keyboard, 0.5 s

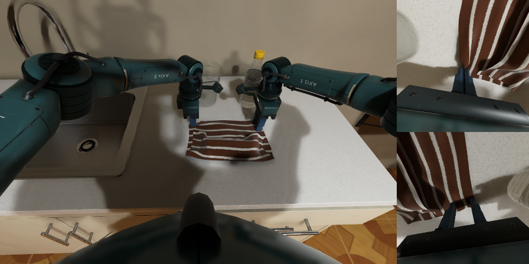R 212 480 473, -1 100 -1, 0 1 100, 33. L -18 473 474, 3 100 3, -1 3 -100, 2. Base. Head 0 48. Camera 1404, 0 74 67, 100 0 0

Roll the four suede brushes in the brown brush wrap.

R> d1 s3 x12
